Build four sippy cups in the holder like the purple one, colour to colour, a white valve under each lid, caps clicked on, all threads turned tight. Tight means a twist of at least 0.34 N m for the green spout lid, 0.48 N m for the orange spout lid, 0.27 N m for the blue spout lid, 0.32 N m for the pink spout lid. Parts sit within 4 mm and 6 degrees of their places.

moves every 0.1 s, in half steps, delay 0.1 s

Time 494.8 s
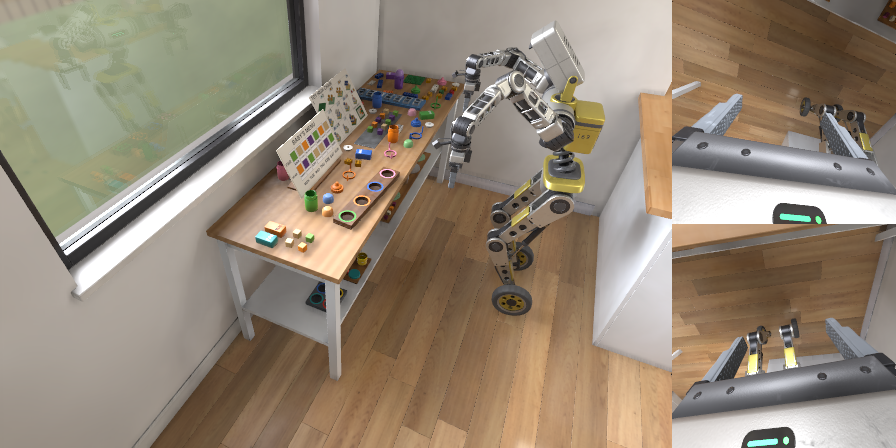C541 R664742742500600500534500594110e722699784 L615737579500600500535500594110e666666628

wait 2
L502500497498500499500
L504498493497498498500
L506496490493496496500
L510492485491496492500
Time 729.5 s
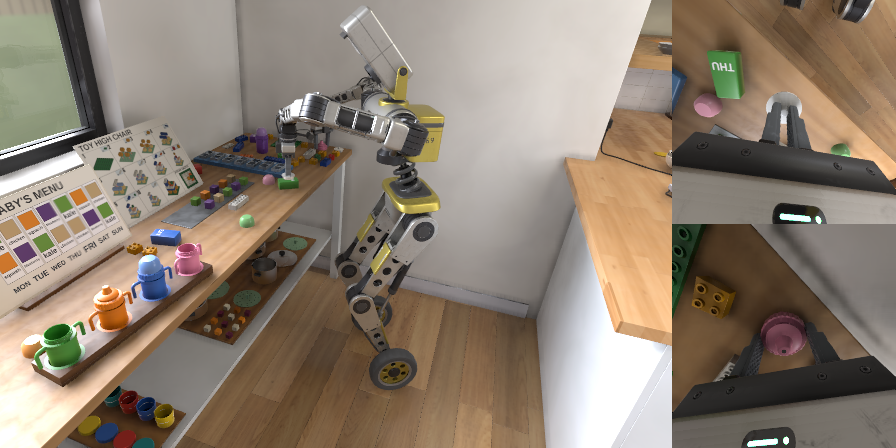C528 R491679790501600500582499557058e546594754 L461655637500600500512500401011e488577574

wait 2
R500476500500500500504e515502497 L502492478500488500500
R500448500e524500499 L504484452502474501500
R498420496 L506474428504460501500
R494408488500498500500 L507470414506448499500
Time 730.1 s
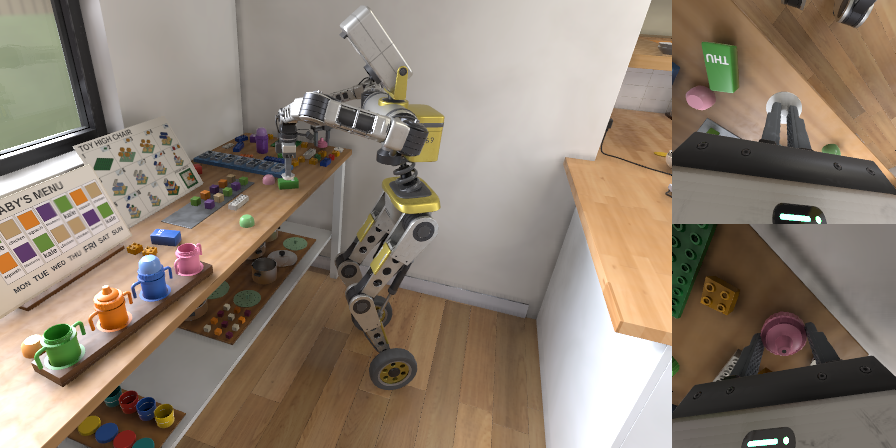C528 R491671789500600500582500557058e551594753 L462653630499600501525501403011e489573564

R478420463500494500500 L509470408506444499500e528462413
R459440435499490502500 L507470407504444498500e535460416
R449460419499488502500 L507470407504444498500e540468417
R444472413502486501500 L507474407504442501500e546472419
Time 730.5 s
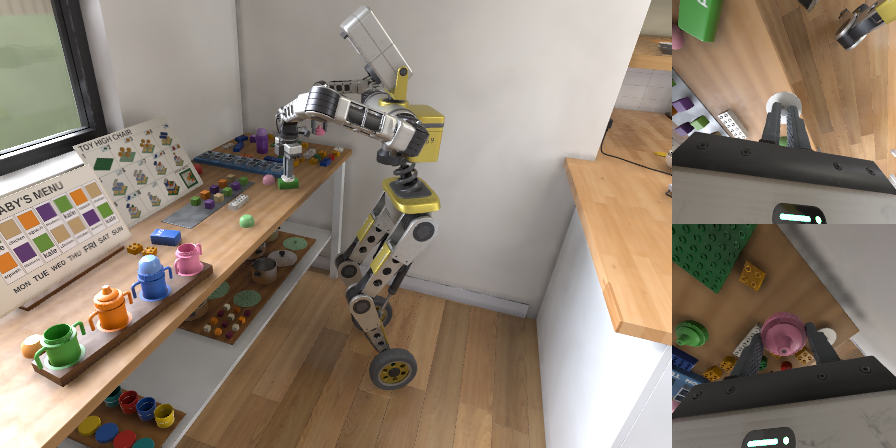C528 R486656782499600500580500560058e553593753 L463647613498600504559505419011e494566550

R443476410500484503500 L507476407504442501500e552478421
R445476411499484502500 L506476405504444501500e555482426
R446476410499486502500 L506476405504444498500e558486429
R450478405500486503500 L506478405504444498500e560490433
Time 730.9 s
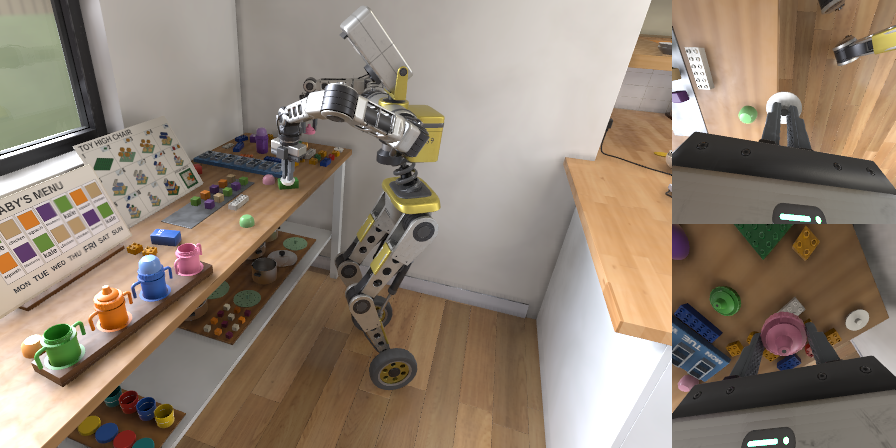C528 R473650760498600501571501570058e545593754 L465640589494600507590508457011e509561528

R457480403500486503500 L506480408504446501500e562498437
R462482402500486503500 L507482414504450501500e557518438
R468484401499486502500 L505488432503460500500e543522452
R471484398499486502500 L505494455501472498500
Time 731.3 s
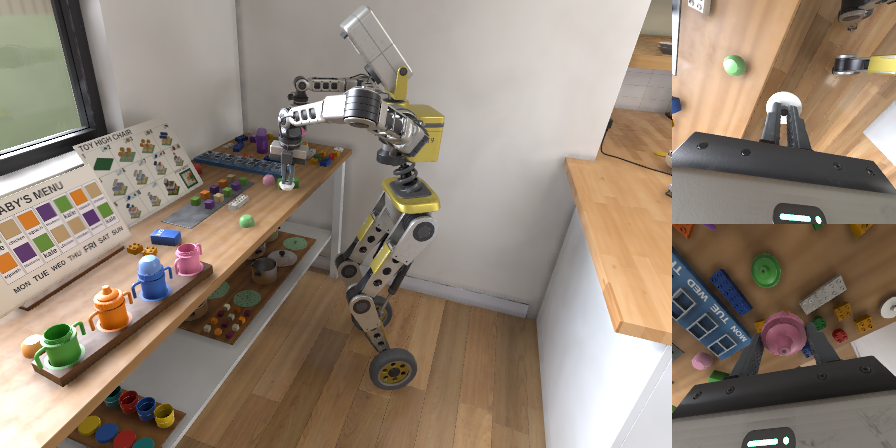C528 R464646741496600501564501577058e537593754 L466636571492599508599509493011e519562517

R473484398499486502500 L502496478500486500500
R476486397500486500500 L501498493
R480488396500486503500
R483488395500486503500
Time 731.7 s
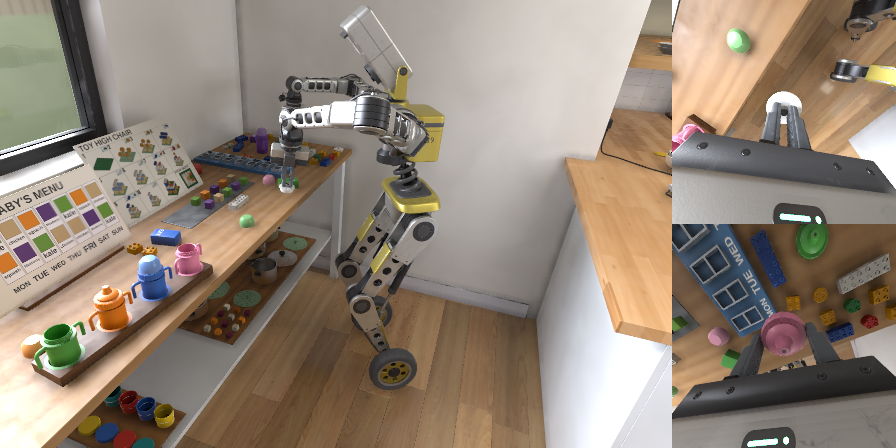C528 R458642718495600501556502583058e524594752 L467635565491599508599509506011e523564513

R483486395499486502500
R484488394499486502500
R487490393500488503500e422494460 Le500502500
R489488395500488503500
